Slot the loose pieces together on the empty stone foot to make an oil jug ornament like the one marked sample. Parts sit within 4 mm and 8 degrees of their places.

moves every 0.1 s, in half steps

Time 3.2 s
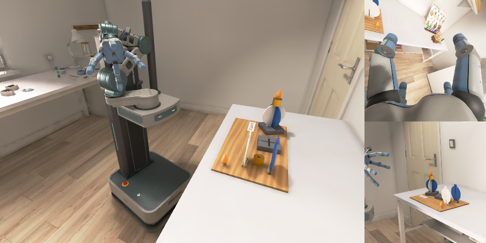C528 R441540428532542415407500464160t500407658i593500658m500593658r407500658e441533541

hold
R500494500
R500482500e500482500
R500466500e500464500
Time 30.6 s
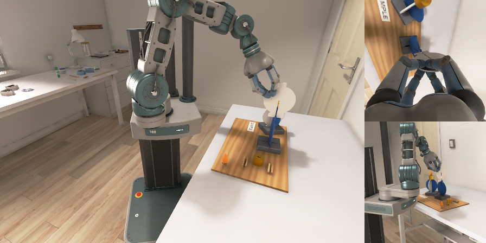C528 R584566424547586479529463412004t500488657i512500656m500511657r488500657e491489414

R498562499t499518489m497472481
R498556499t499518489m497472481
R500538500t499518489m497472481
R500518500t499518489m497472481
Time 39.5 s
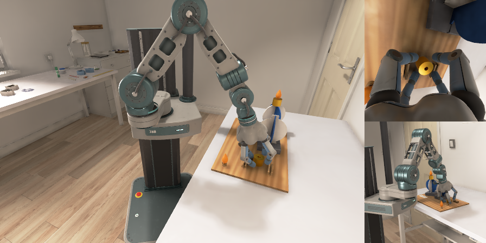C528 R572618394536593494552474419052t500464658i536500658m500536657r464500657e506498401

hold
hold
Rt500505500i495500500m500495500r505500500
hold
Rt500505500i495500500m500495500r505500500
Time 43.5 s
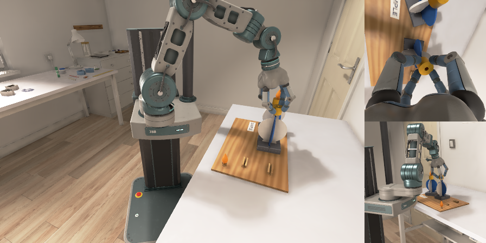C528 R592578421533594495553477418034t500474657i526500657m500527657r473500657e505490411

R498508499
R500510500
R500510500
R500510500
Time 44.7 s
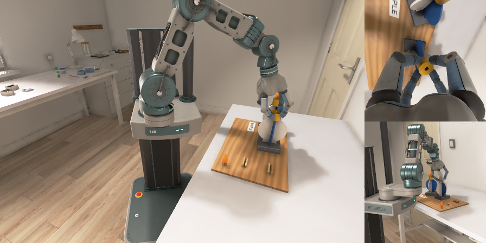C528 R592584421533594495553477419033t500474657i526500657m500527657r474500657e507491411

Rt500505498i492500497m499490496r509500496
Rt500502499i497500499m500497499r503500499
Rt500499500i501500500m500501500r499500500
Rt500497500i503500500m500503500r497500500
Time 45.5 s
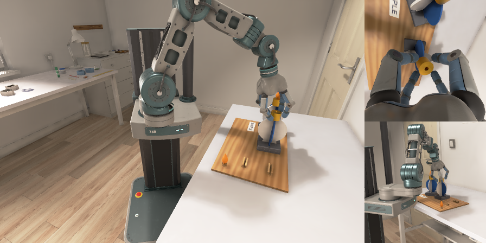C528 R592584421533594495553478419051t500465657i535500657m500535658r465500657e507491411

hold
hold
R493482502
R485464501
R475454497498492499500
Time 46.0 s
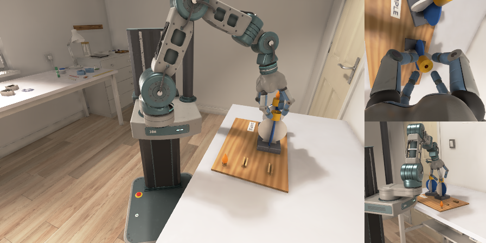C528 R591580421533594495553477419051t500465657i535500657m500535658r465500657e505490411

R469458493494484500500
R459476485490474503500
R451496478489468502500
R449510475489466502500
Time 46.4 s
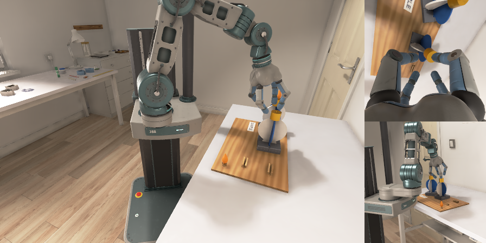C528 R583575418533594495567473431051t500465657i535500657m500535658r465500657e495487408

R451514476489466502500
R455518477488466504500
R458520476488466504500
R460520477490466503500
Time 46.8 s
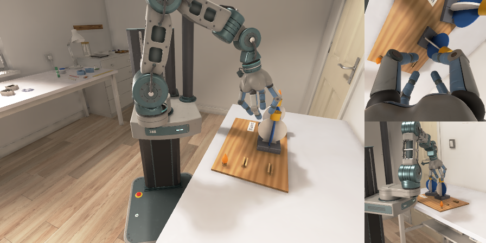C528 R573578413533594496582469452051t500465657i535500657m500535658r465500657e487486406

R459520479490464503500
R461522479489464502500
R463522480489466502500
R463522478489466502500
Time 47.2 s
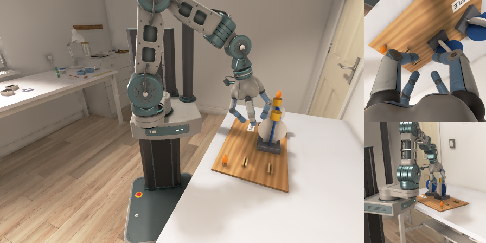C528 R565583409533594497592467478051t500465657i535500657m500535658r465500657e481485405

R461522477489466502500
R463522478489466502500
R463522480489466502500
R463524478489466502500
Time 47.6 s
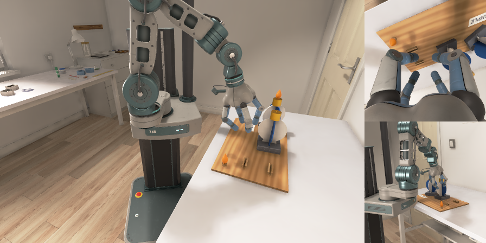C528 R557588404532595497595468505051t500465657i535500657m500535658r465500657e476485404

R463524478489466502500
R461524479489466502500
R461524479489466502500
R460524477489466500500
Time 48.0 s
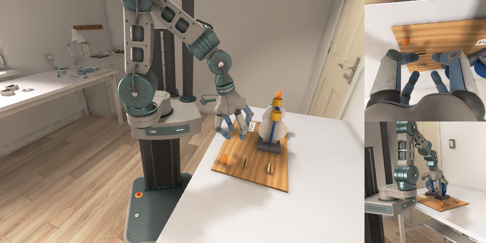C528 R550592400532595497591470528051t500465657i535500657m500535658r465500657e473485403

R460524477489466500500e478506502
R457526478490466503500e479508505
R457524478490468503500e483506505
R465520481491472501500e484504503
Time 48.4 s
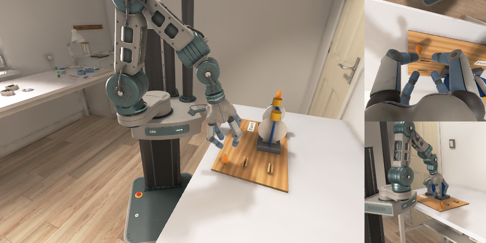C528 R540598395531595498580475555051t500465657i535500657m500535658r465500657e468486404

R470518483494478500500e486504503
R475512487496486500500e489504502
R482506491496490500500e493502502
R493504495e495502502
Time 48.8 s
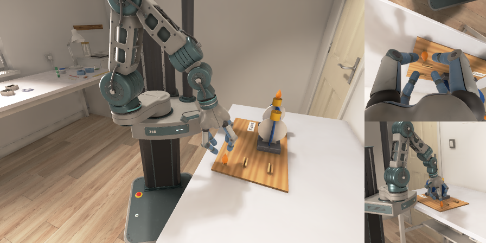C528 R535601392532595498572477565051t500465657i535500657m500535658r465500657e466487404

hold
hold
hold
R509520499t500505500i495500500m500495500r505500500
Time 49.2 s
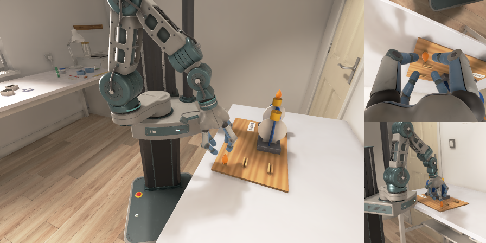C528 R534601392531595498572478566051t500465657i535500657m500535658r465500657e466487405

R515540499
R520554497t500505500i495500500m500495500r505500500
R518556498t500501499i497500499m500497499r503500499
R513546499t500505498i493500497m500492497r508500497
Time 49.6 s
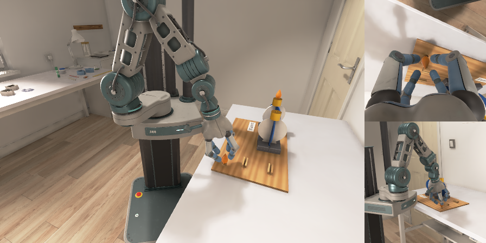C528 R538612391531595498572478566040t500470657i530500657m500530657r470500657e477490402

R511532500t500501500i498500499m500497499r502500499
Rt500504499i495500498m500494498r505500498
R500504500t500505498i492500497m500492497r508500497
Rt500506498i491500497m500491497r509500497
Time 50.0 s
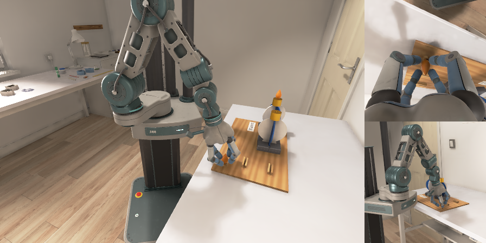C528 R539616391531595498572478566031t500474656i525500655m500524655r475500655e482492401

Rt500497502i503500502m500503502r497500502
Ri508500504m500509504r492500504
Ri509500504r491500504
Rt500498501i504500502r495500502
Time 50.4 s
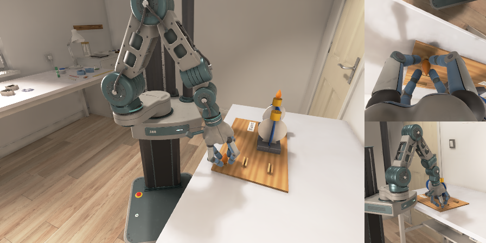C528 R539616391531595498572478566035t500472657i527500657m500526657r473500657e482492401

hold
hold
hold
hold
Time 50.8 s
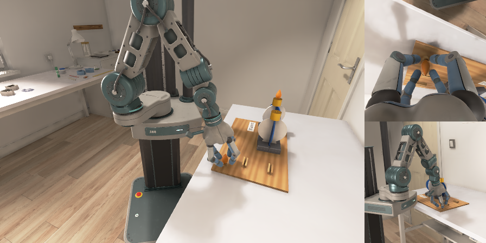C528 R539616391531595498572478566037t500472658i528500658m500528658r471500658e482492401

hold
hold
hold
hold
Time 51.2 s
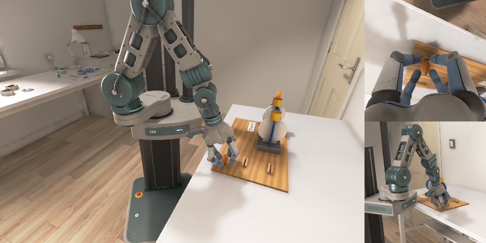C528 R539616391531595498572478566037t500472658i528500658m500528658r471500658e482492401

hold
hold
Rt500505500i494500500m500495500r506500500
hold
Rt500506500i494500500m500494500r506500500
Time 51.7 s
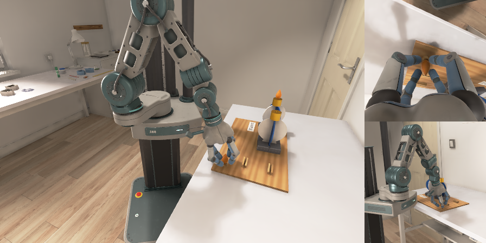C528 R539616391531595498572478566031t500475658i525500658m500525658r475500658e482492401

Rt500506500i494500500m500495500r506500500
Rt500506500i494500500m500495500r506500500
Rt500506500i494500500m500494500r506500500
Rt500502499i498500499m500498499r502500499
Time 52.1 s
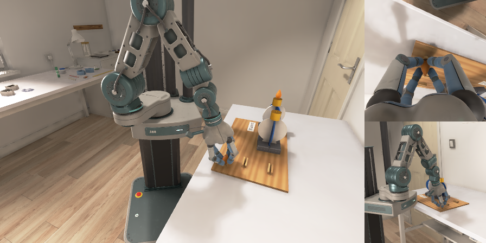C528 R539616391531595498572478566021t500481658i520500658m500521658r480500658e482492401

Rt500504497i493500496m500493496r507500496
Rt500506496i489500494m500490494r511500494
Ri490500495m500490495r510500495
Rm500491496
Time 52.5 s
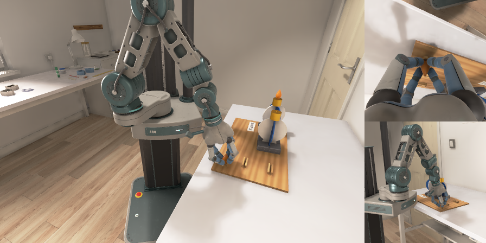C528 R539616391531595498572478566019t500481657i519500658m500520657r481500657e482492401

hold
hold
R502486501
R502470501
R501450503
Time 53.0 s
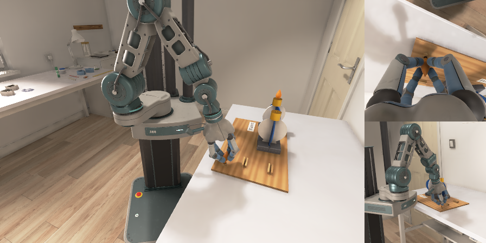C528 R539612391531595498572478566019t500482657i519500658m500520657r481500657e479491401

R507438505
R521424512
R537416520501500503500
R554418528
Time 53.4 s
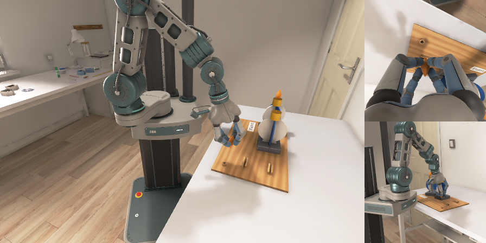C528 R545595395531595498572478566019t500482657i519500658m500520657r481500657e470487404

R564424534
R573434540
R576440543
R580446542
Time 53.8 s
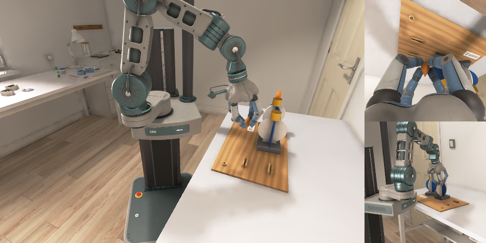C528 R560581403530595498572478566019t500482657i519500658m500520657r481500657e475486404

R582450545499500502500
R583454546
R583458546
R582464545500500500500
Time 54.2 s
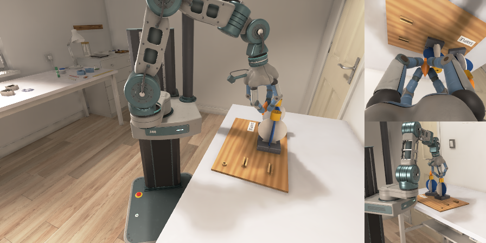C528 R577572412529596498573479565019t500482657i519500658m500520657r481500657e488488406

R578472543
R569484538
R555494531
R535506519
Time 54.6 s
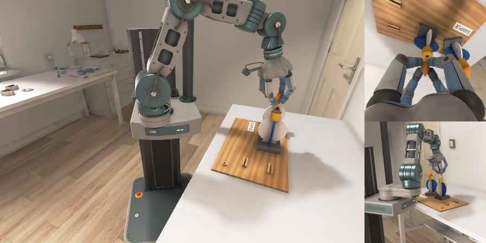C528 R591569420529596498573480566019t500482657i519500658m500520657r481500657e502490409

R517514511
R505512504
hold
hold
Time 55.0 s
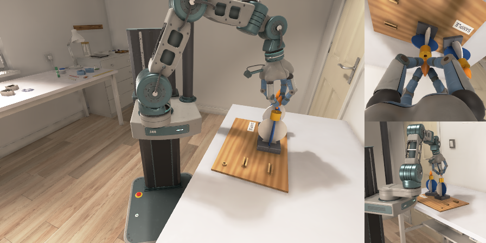C528 R592571421529596498573479565019t500482657i519500658m500520657r481500657e505491410

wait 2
R501502498
R501504498
R501508498
R500510500
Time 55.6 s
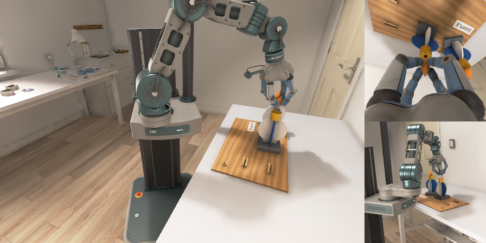C528 R592572420529596498573479566019t500482657i519500658m500520657r481500657e505491410

R500512500
R500510500
R500510500
R500510500e499512502
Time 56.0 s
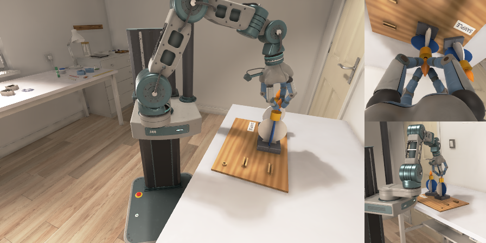C528 R593574420529596498573479566019t500482657i519500658m500520657r481500657e505492410

R498510499e497510501
R498510499
R500510500
R500510500
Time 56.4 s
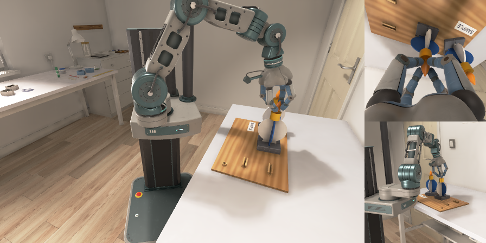C528 R592576420529596498573479566019t500482657i519500658m500520657r481500657e505493410

hold
hold
hold
R500498500t500503499i495500498m500496498r505500498
Rt500500501i500500501m500499500r499500500
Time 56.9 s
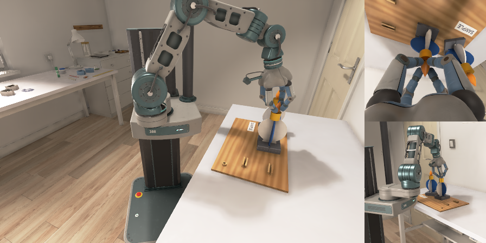C528 R592577420529596498573479566019t500481657i519500658m500520657r481500657e505493410

Rt500498500i502500500m500502500r498500500
Rt500496500i504500500m500504500r496500500
Rt500493499i507500499m500507500r494500500
Rm500505500
